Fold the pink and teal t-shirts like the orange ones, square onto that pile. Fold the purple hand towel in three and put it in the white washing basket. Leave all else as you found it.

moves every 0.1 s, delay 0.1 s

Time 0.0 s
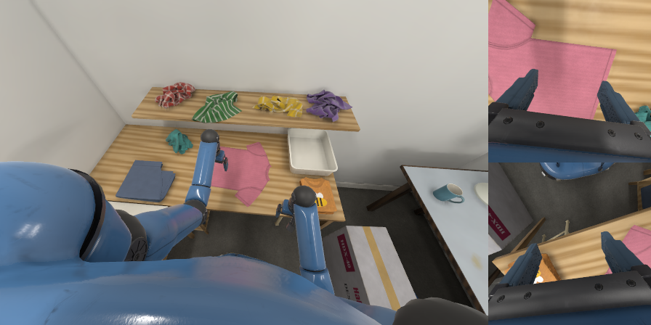C555 R549689306500600500403500525094e554653229 L462689374500600500403500525094e454644296

hold
R500502500 L500502500
R500507500e500508500 L500507500e500508500
R500514500e500516500 L500514500e500516500
R500520500e500520500 L500521500e500520500
R500525500e500520499 L500525500e500521499
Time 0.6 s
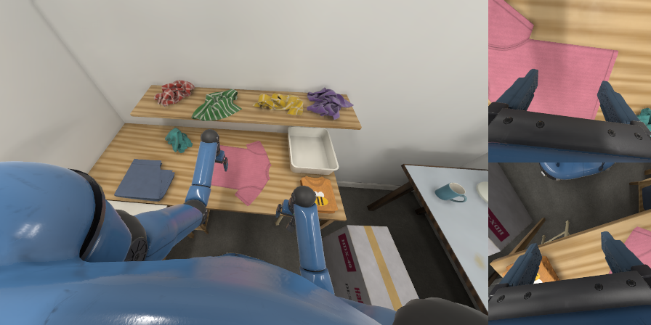C555 R549690306500600500403500525094e554653229 L462690374500600500403500525094e454644296

R500525500e500521498 L500525500e500521499
R500521500e500521500 L500521499e500521500
R500520500e500520500 L500520499e500521500
R500520500e500520500 L500520500e500520500
R500519500e500520500 L500518500e500520500
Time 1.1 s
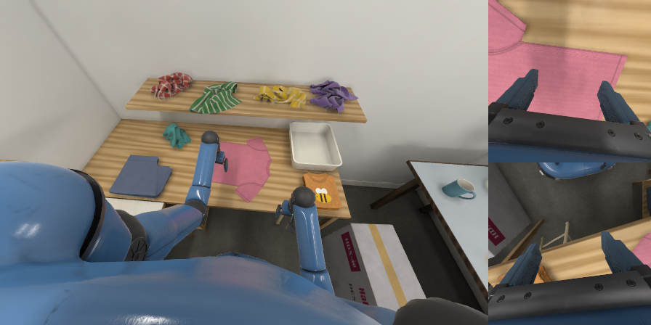C555 R549691306500600500403500525094e554652229 L462691374500600500403500525094e454643296

R500519500e500520500 L500519500e500520500
R500519500e500520500 L500520500e500520500
R500519499e500520500 L500519500e500520500
R500516499e500520501 L500515500e500520501
R500509500e500516502 L500509500e500516501
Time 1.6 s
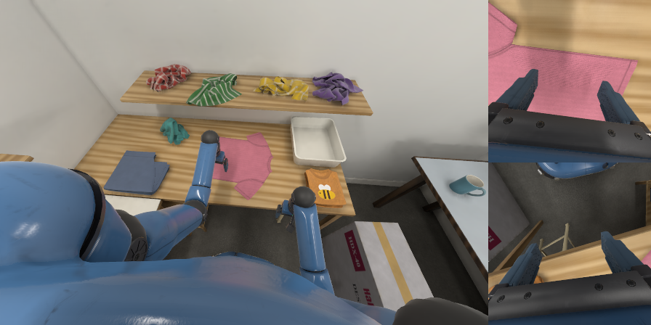C555 R549690306500600500403500525094e554653229 L462690374500600500403500525094e454644296

hold
hold
hold
hold
hold
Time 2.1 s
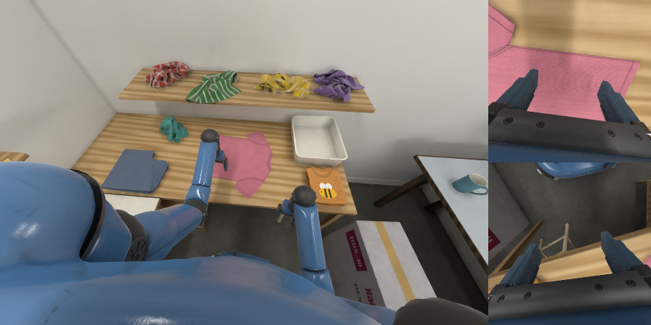C555 R549689306500600500403500525094e554653229 L462689374500600500403500525094e454644296

L500500499
L501500498 B501501501
L503500498 B502502501
L504500497 B503502502
L504500496500501500500 B504503502
L505500495 B505504503
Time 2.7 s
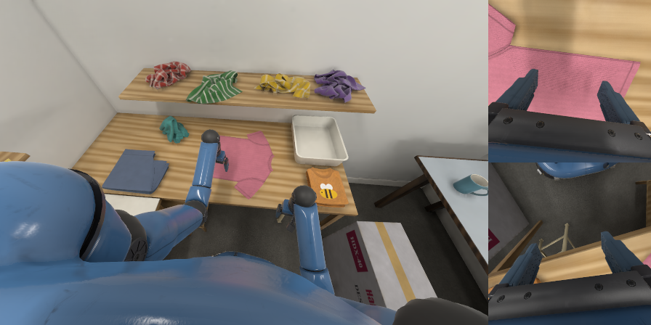C555 R549689306500600500403500525094e554653230 L464689373500600500403500525094e454645295

L507500495 B506505503
L507500493500501500500 B507505504
L508500492 B507506505
L509501491 B508506505
L510500491500501500500 B509507505
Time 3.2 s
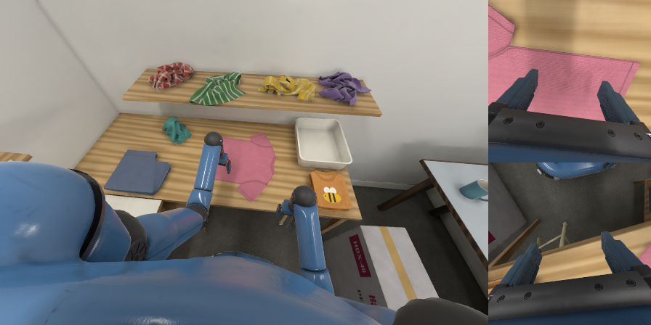C555 R549689306500600500403500525094e553653230 L468689369500600500404500527094e455646292

L511500490 B510508506
L512500489500501500500 B511509507
R499500500 L512500488500502500500 B511509507
L512500488 B511509507
L513500487499501499500 B512509507
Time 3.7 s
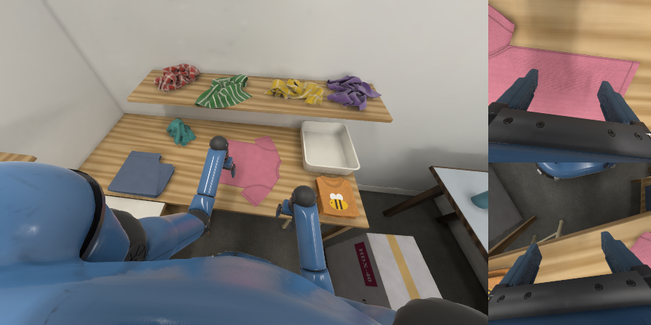C555 R549689306500600500403500525094e554653229 L473689364500600500404499529094e456647287

L513500486500502499500 B513509507
L514500486500502500500 B513510508
L514501486 B512510508
L513500487500502500500 B513510508
L513500486 B513510508
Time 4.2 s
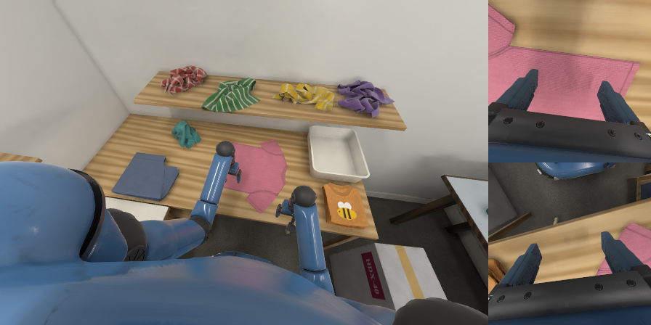C555 R549689306500600500403500525094e553653229 L481689356500600500405500531094e457649282

L514499485500501500500 B513511508
L514500485500502500500 B513511507
L512500486 B513510507
L512500486499501500500 B512509508
L513499486499502500500 B512509508
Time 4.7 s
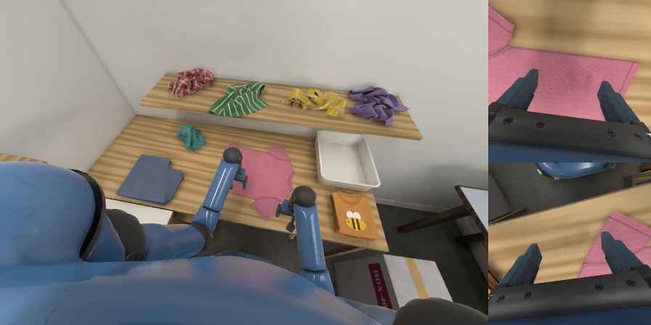C555 R549689306500600500403500525094e554653229 L488689348500600500406499534094e458650277

L512500486 B512509507
L511500487500501499500 B511509506
L510500488500501499500 B510509506
L510500489500501500500 B510508506
L509500489500501500500 B509507506
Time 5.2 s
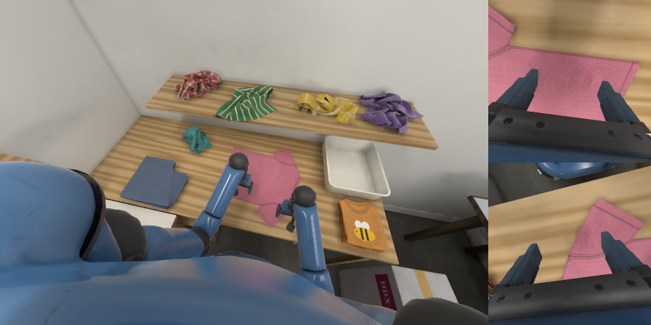C555 R549689306500600500403500525094e553653229 L494689341500600500407500537094e458651273

L508500490500501500500 B508506505
L508499491500501500500 B508506505
L507499492500501500500 B507506504
L505500493 B506505504
L504500494500501500500 B505504503
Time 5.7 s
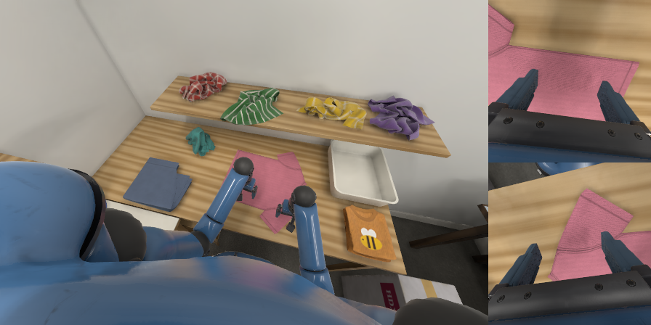C555 R549689306500600500403500525094e553653229 L499689336500600500408500538094e458652271

L504499495 B504503502
L503500496 B503502502
L502500497
B501501501
hold
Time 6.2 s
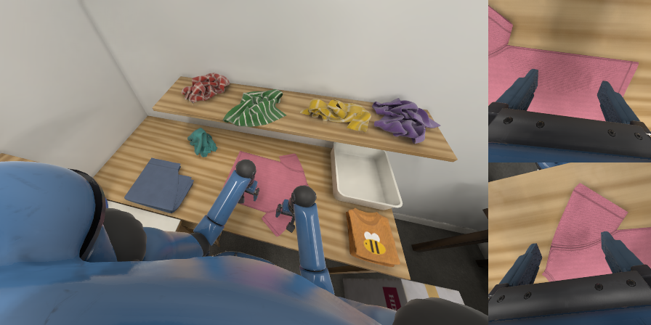C555 R549689306500600500403500525094e554653229 L501689334500600500408500539094e458652269

hold
L500500500
hold
hold
hold
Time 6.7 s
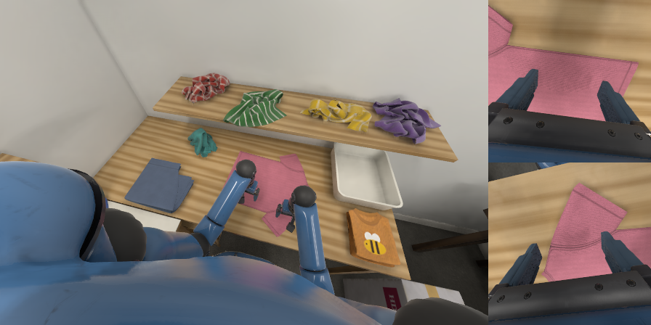C555 R549689306500600500403500525094e554653229 L501689333500600500408500539094e458652270

hold
R496500496500493500495 L490500503500507500495
R493500492500485500490 L481500506500515500490
R492501491500482500500 L478501507500517500500
R492502492500483500485 L479502506500517500485
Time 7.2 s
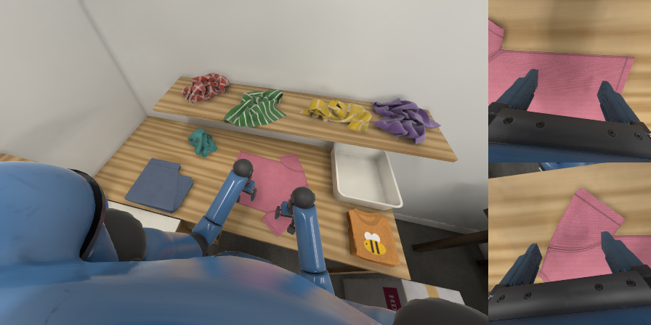C555 R548689304500600500401500514094e554653228 L497689335500600500413500549094e457652269

R492502492500483500500 L480502506500518500500
R493502493500483500495 L481502506500518500495
R494503493500483500500 L483503506500517500500
R494504493500483500495 L484504506500517500495
R495504494500482500500 L485504505500517501500
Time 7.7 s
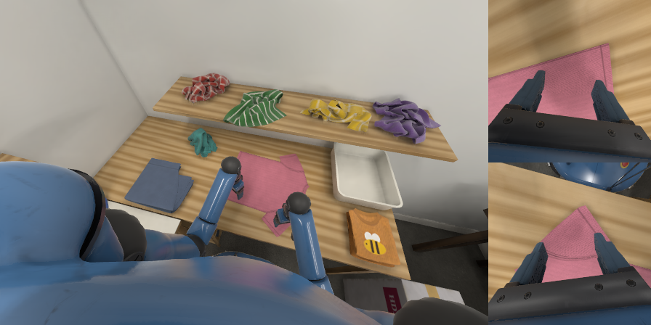C555 R544691300500600500402500481074e554653223 L486691338500600500434500575074e454652268

R495504494500482500495 L485504504501517501495
R495505494500483500500 L486505504501517500500
R495505495500483500495 L488505504500517500495
R496505496500483500500 L490505504500517500500
R497506496499483500495 L491505503500518500495
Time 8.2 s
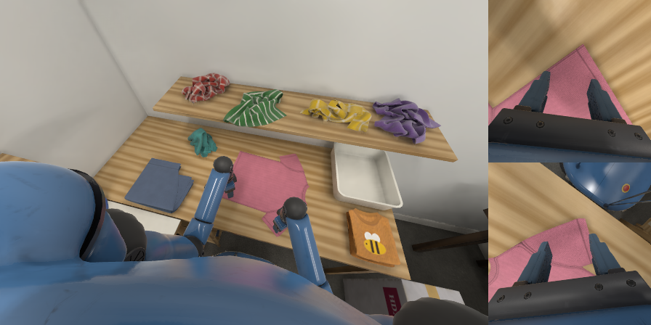C555 R541694297500600501416501446059e556653220 L478694341500600500465500594059e453652267

R497507496499483500500 L491506502500518500500
R497506497500483501495 L493506502500517500495
R498506498500483501500 L494506502500517500500
R499506498500483500495 L495506502500517500495
R499507499500483500500 L497507501500517500500
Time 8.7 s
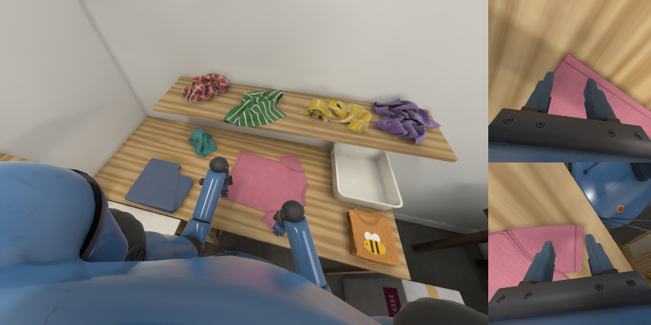C555 R539697295500600500435500424049e556652219 L474697343500600500495500600049e452652267

R499507500500484500496 L499507500500517500496
R499508500500486500500 L499508500501514500500
R500509499500489500496 L500509500501512500496
R500510499501491500500 L500511500500511500500
R500511500501492500500 L500511500500510500500
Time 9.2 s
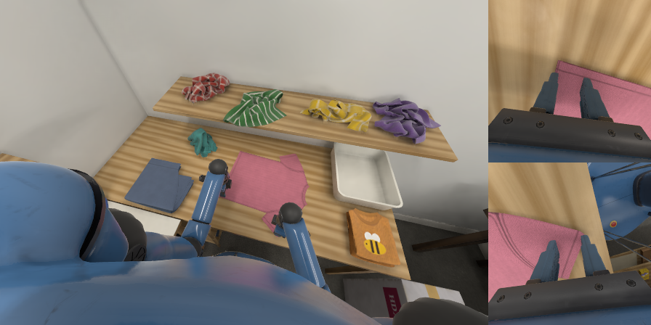C555 R539701295500600499459499409036e556652218 L473701343501600500524500597036e452653266

R500507500500495500500 L500506500500506500500
hold
hold
R500500500 L500500500
R500501500 L500501500
R500502500 L500501500
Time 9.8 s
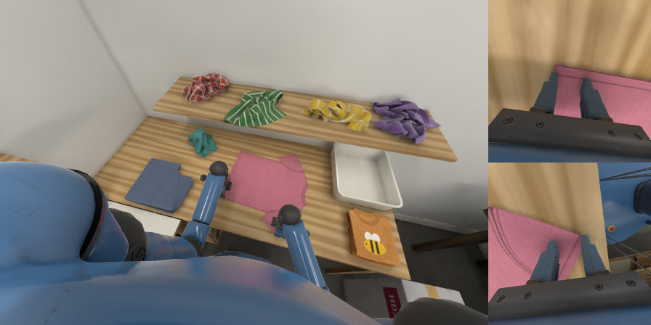C555 R539704295500600500467500406036e556652217 L473704343500600500533500594036e452653266

R500502500 L500501500
R500502500 L500502500
L500503500
R500501500 L500503499
R500502500
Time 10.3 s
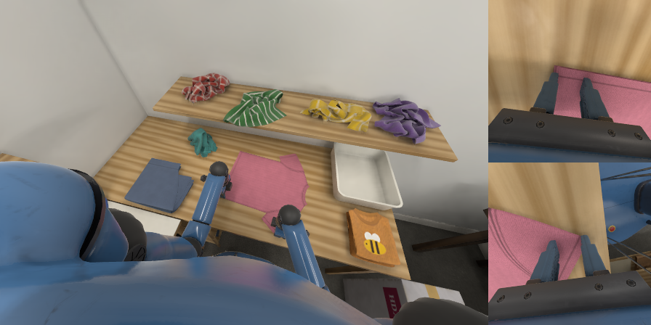C555 R539705295500600500466500406036e556652217 L473706343500600500533500594036e452653266

R500502500 L500501500
L500501500
R500502500 L500501500
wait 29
L500502500
hold
hold
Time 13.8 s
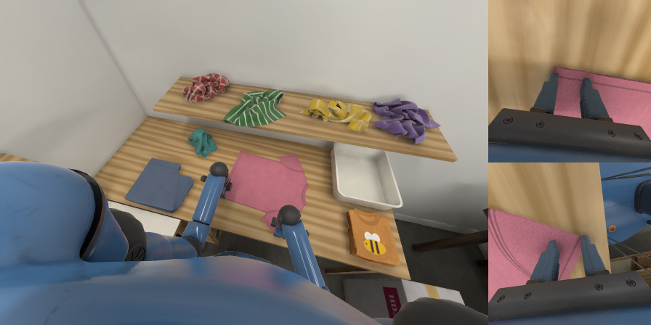C555 R539706295500600500466500406036e557652217 L473706343500600500533500594036e452653266

R500502500500500500490 L500502500500501500490
R500502500500500500490 L500503500500501500490
R500502500500500500490 L500503500499500500490
hold
R500502500499500500504 L500502500
L500502499500500501503
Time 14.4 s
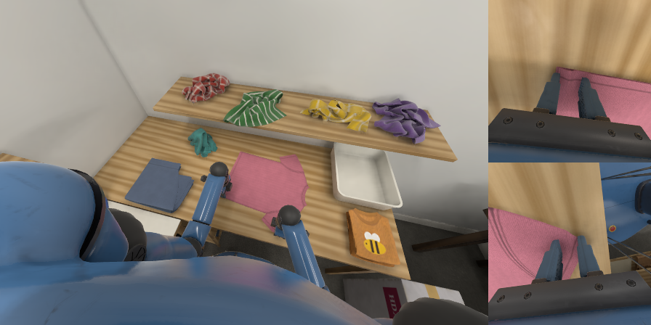C555 R539706295500600500466500406027e557652217 L473706343501600500534499594026e452653266

R501502500500500500497 L500502499500500501497
R501502501 L500502500499500500500
R501502502500500500490 L501502502499500500490
R501502503500500499490 L501502503499500500490
R501502503499500499490 L501502504500500500490
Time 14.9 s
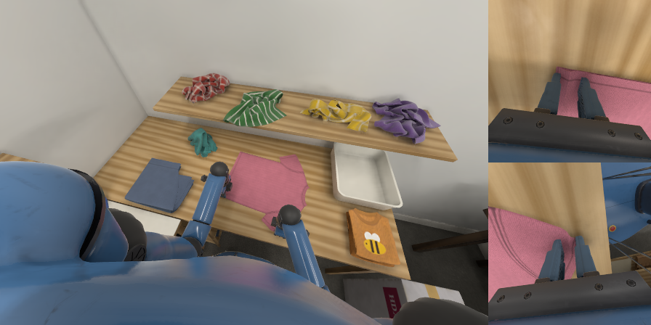C555 R539706296500600500467500406021e556652218 L473706344500600500534500594029e452653267

R501502503499500500500 L501502503500500500492
R502502504500500500494 L501502503500500500492
R502502504500500500495 L501502504500500500492
R501502503 L501502504499500500495
R501502503 L501501504
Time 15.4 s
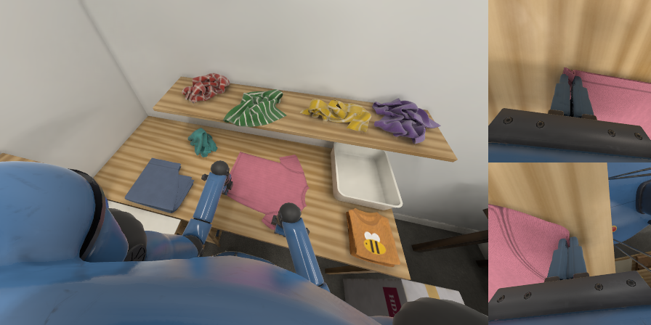C555 R540706297500600500467500406005e556652220 L474706345500600500534500594005e452652269

R502503504 L501502504
R502502504 L501502504
R501502504 L501502504
hold
hold
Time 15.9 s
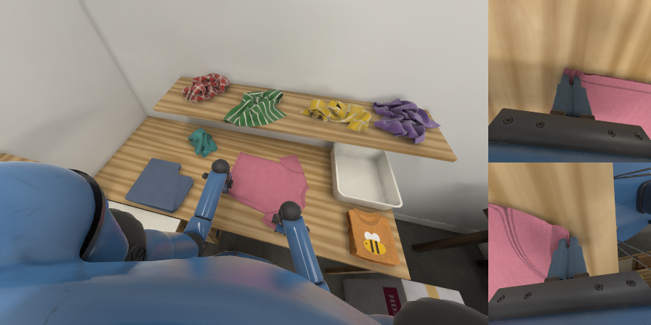C555 R540706299500600500467500406005e556653221 L474706347500600500534500594005e453652270

L501502501
hold
hold
R502494503502500500500 L501499501
R502486505504501499500 L501496502
R502482507504501499500 L501494503
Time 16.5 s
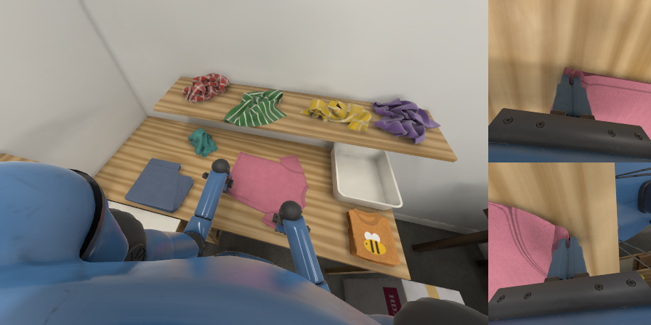C555 R541703300501600502466502406005e555653220 L474705347500600500534500594005e453652270

R502482507503500499500 L501493503
R503482507503500499500 L501494502
R503483508504500499500 L500494502
R503485509504500499500 L500494502
R503485510504500499500 L501494503
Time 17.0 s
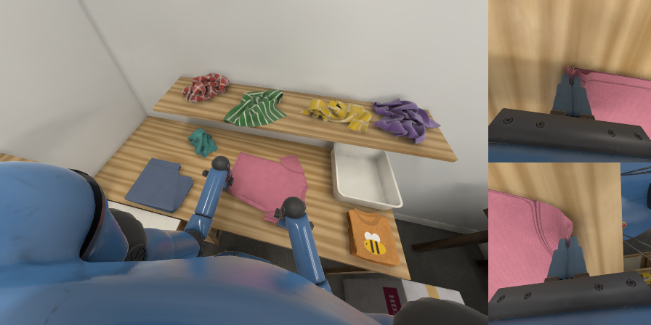C555 R542694304502600509466510406005e555653222 L475702348500600500534500594005e453652272

R504486510503500499500 L502495503
R504487510503500499500 L501495503
R504488511503500499500 L501495504
R505488513 L501495504499501500500
R506487514501500500500 L502495504
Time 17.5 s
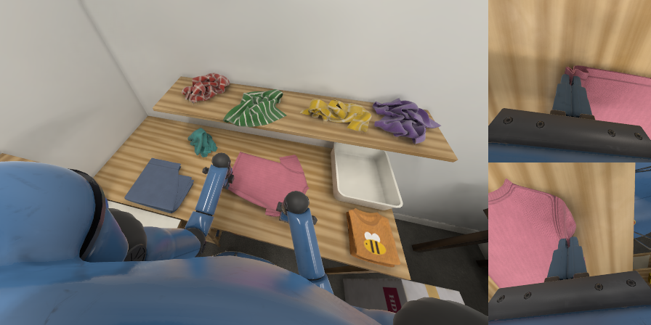C555 R544687309504599514466515407005e554653225 L475699350500600500534500594005e454651274

R506487516502500499500 L502495505499500501500
R506489517 L502495505
R506490518501500500500 L502495505498500500500
R506490518501500500500 L502496505498500500500
R506492517502500499500 L502496506
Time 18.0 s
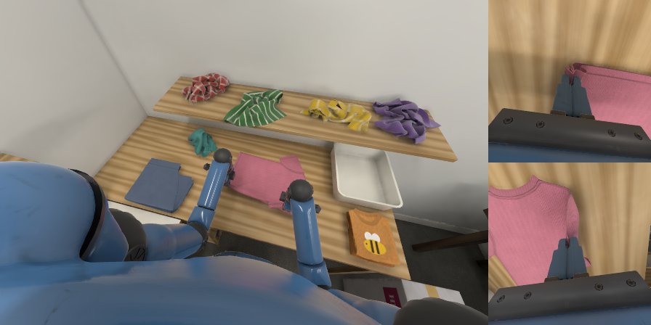C555 R548680320504598517466517407005e553653236 L477697353499600497534503594005e455650279

R507494517 L502498505499500501500
R506496517 L502499505498500501500
R506499517499500501500 L502499506
R506502517497500501500 L501500505498500500500
R506504517495500501500 L501501505498500500500
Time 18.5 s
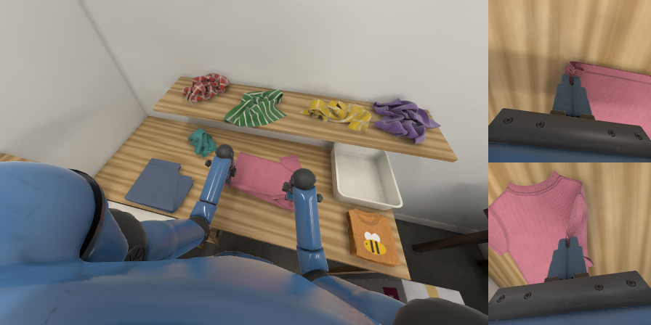C555 R552679329504599516466516407005e553652246 L477696356498600494534506594005e457649284

R506506517495500501500 L502501506498500501500
R507508517495500501500 L502502505498500501500
R506510516495500501500 L502503505498500501500
R506510516495500502500 L502503505498500500500
R506511515495500502500 L502503505498500500500
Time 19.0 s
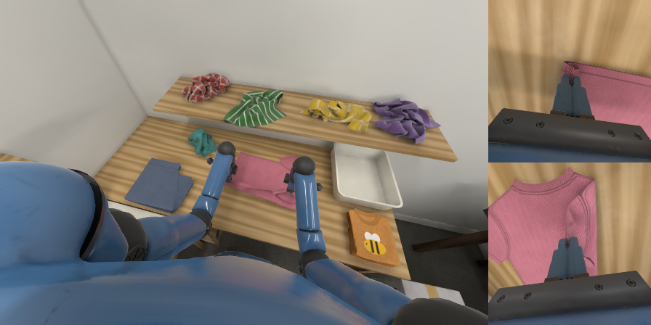C555 R555683337502600506466507406005e553649256 L479697359497599490534510593004e458647288

R505511515495500501500 L502503505498500501500
R505511514495500501500 L502503504497500501500
R505511513494500501500 L501503503497500500500
R504512512493500502500 L501503504497500500500
R504514511493500502500 L501504503497500501500
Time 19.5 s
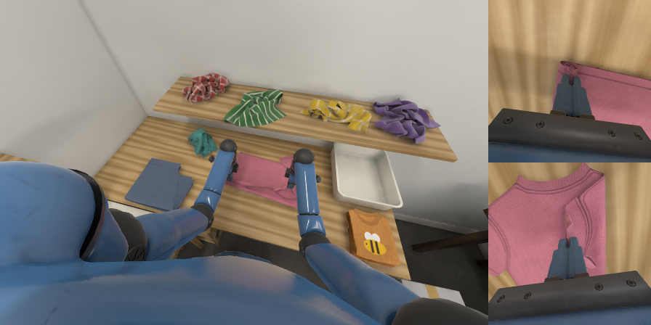C555 R558691346498600494466493406005e555643271 L480699361496599484534516593004e460645294

R504515511494500502500 L501504503497500501500
R504516511494500502500 L501505503497500501500
R504517510493500502500 L501506503497500501500
R503518510493500501500 L501506503497500501500
R503517509494500501500 L501505502497500501500
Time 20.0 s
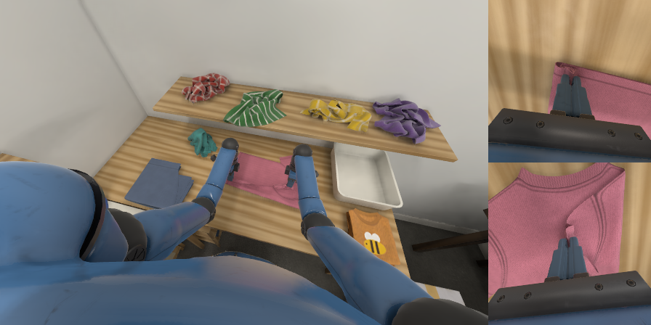C555 R560700352495598480467480408005e557635284 L480703363494598479533522592004e461642299

R502510505 L501503501
L500501500499500500500
R500500499500500500500
hold
hold
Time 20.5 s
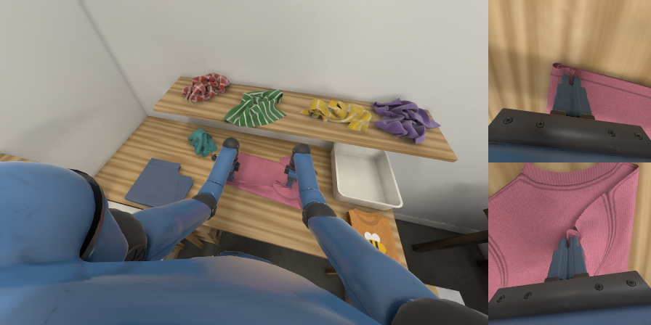C555 R561703353494597477467476409005e558632288 L480703363494597477533524591004e462641301

hold
hold
hold
R499498499500500500522 L500499499500500500522
R498497498501501500523 L500497499501500500523
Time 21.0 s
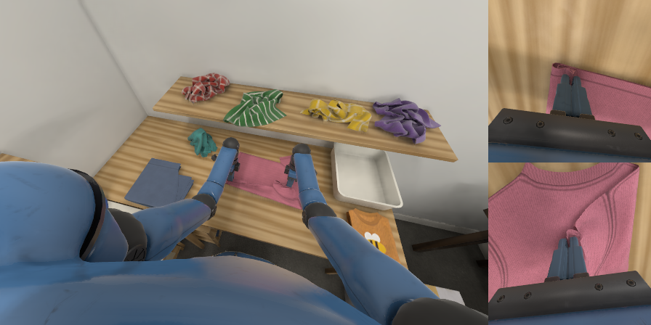C555 R560703353494597477467477409005e558632288 L480703363494597477533524591004e462641300

R499495499505502499500 L500495500503498500500
R500493501509503497524 L500494501506497499524
R501492502511503497500 L501491502507496498500
R501491502511504497504 L501489503507496499500
R501490502511504497500 L501489503507496499500
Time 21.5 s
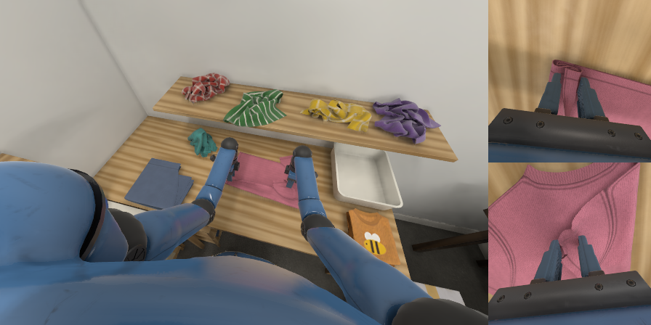C555 R561699354497600491462491408030e557638280 L481700364497599485529515594028e461643296

R500490502511504497500 L501490503508495498500
R500492502509508498500 L501492504508491497500
R501493502508513500500 L501492504508487497503
R501493502507515501500 L501493503507486496500
R501493502507515501503 L502493504508485496504
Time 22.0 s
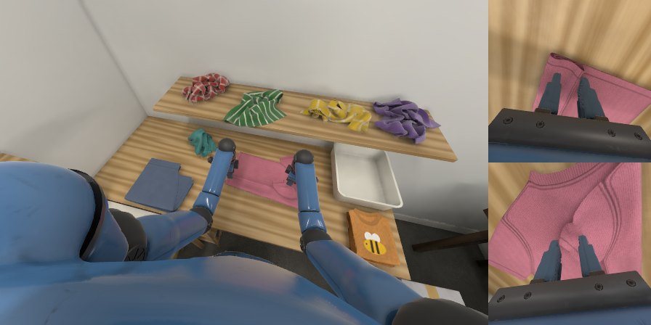C555 R561695355501600509447508416030e556643271 L481695366502600500513500599028e459646290

R501494502507515501500 L502493504508485496500
R500494501507515502505 L502493505508485496506
R500493501507515501500 L502494505508485496500
R501494501507514501500 L502494505508485495500
R501494502507514501500 L502494505508485495500
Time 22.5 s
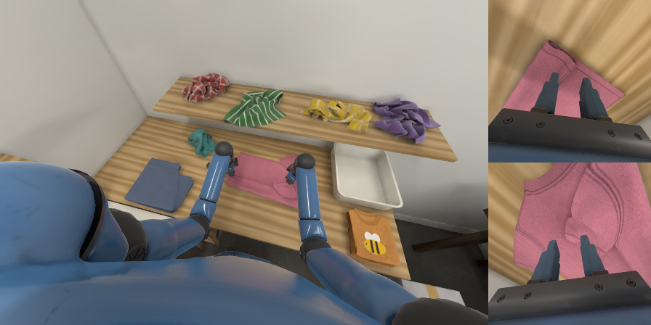C555 R561691356503597523423518438035e555647263 L482691369508598519480483597034e456649283

R501495502507515501500 L502494505508485496500
R500495502507515501500 L502496505508486496500
R500496501506514501500 L502496506507487496500
R500497500504508501500 L501497503504491498500
L500499501
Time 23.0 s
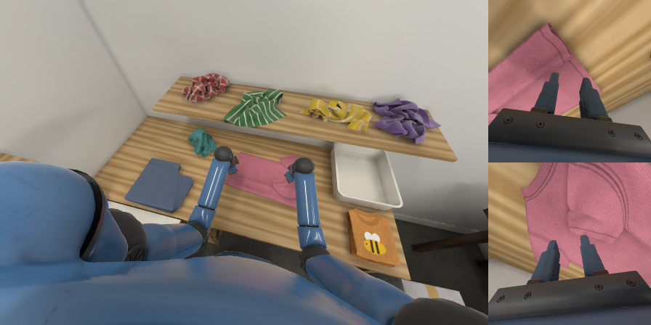C555 R561689357508594532411522461035e554648259 L483689372509594532457474587034e456650278

hold
hold
R504502515502506501500 L506502514501495496500
R509504529505511503500 L511504528502489493500
R510505533506513504500 L513506532502488492500
R509506531506513504500 L513506530501488492500
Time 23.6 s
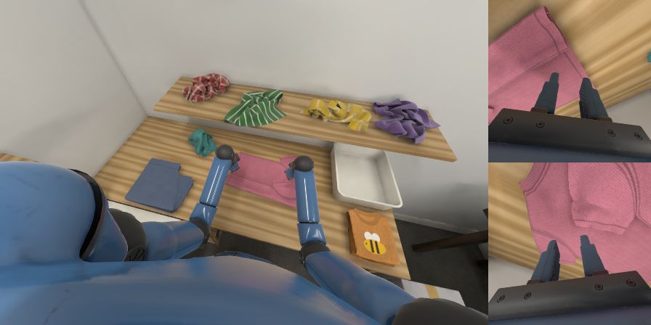C555 R563689363509593536407521470035e555647264 L486690378511593535448475581034e457649283

R509506529507513504500 L511505528501487492500
R509505528507513504500 L510505526502487492500
R509505526507513503500 L510506523503488492500
R508506525507513503500 L509506522502488492500
R507507524506513504500 L508507520502487492500
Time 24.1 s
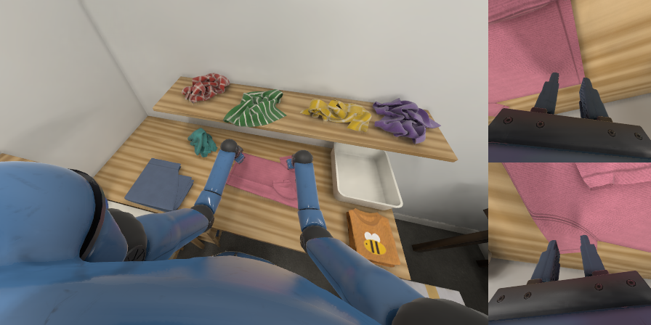C555 R569693381513588545401515499035e556641275 L493694394516590542425484564034e461644294

R507507523506513504500 L508506519502487492500
R507507521506513504500 L507507517502488492500
R506507519506512504500 L506507515502488492500
R506507518505509503500 L505507512502491494500
R506507517503506502500 L505507512502495496500
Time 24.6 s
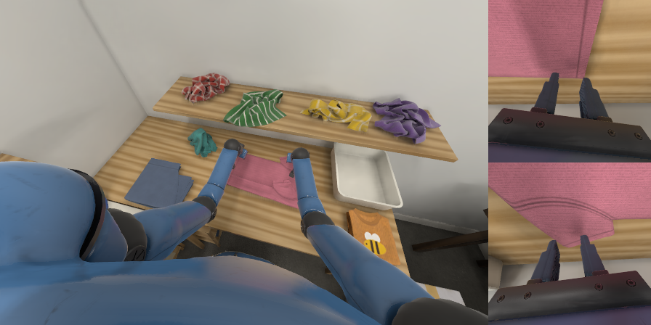C555 R573698393518584551403507524035e557634285 L497698404518586548410495544034e462641300

R506508517502505502500 L504508511501496497500
R506509516502505503500 L504508510501496497500
R505510514502504503500 L503509508501496497500
R504509511502504502500 L502508506501496497500
R503505506 L501505502
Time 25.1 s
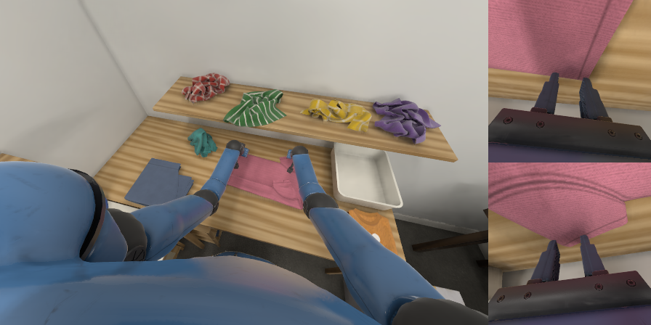C555 R576702401519583552405501532035e559625295 L499702409519584551407499537034e464638304

R501501501500501501500 L500501500
hold
hold
hold
hold
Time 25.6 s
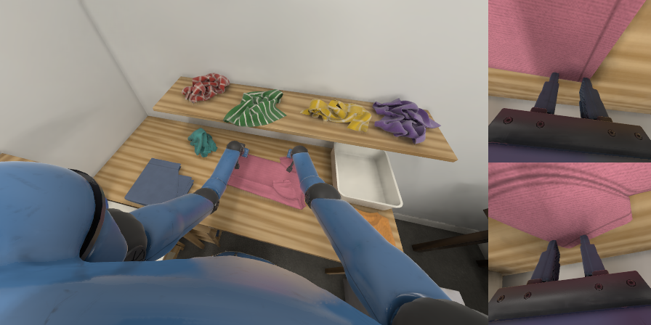C555 R576704402519583552406500535035e559620300 L499703410520583552406500535034e464638305

hold
R500501500 L500501500
R500502500 L500502499
hold
R500502499 L500501500
hold
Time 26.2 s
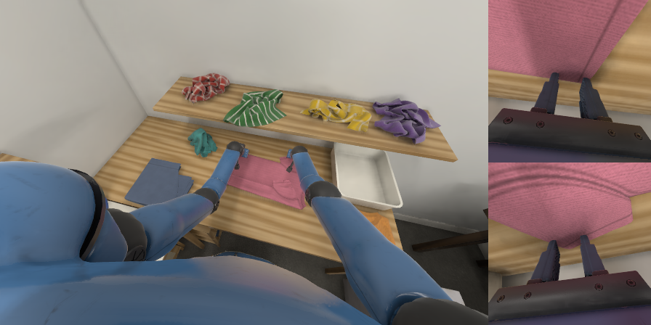C555 R577704403519583552406500535035e559619301 L499704410520583552406500535034e464638305

L500501500
L500502500
hold
R500503500 L500502500
hold
R500502499 L500503500
R500502499500500500493 L501503500500500500493
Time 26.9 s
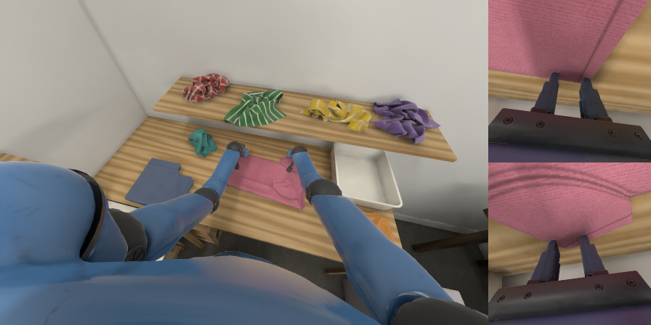C555 R577704403519583553406500535035e560618302 L499704410520583552406500535034e464638305

L502503499
R500503499499500500490 L503503499500500500490
L503503499
R500503500500500500490 L504503498
R500503499500500500490 L504503498499500500490
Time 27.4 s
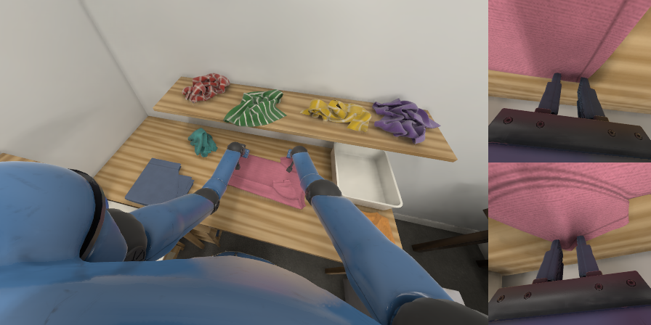C555 R577704403519583553406500535019e560618302 L500704410520582553406500535025e465638305

R500503499499500500495 L503504499499500500490
L502504499499500500495
R500503499500500500495 L503504498499500500493
R500503499500500500495 L504504498499500500494
hold
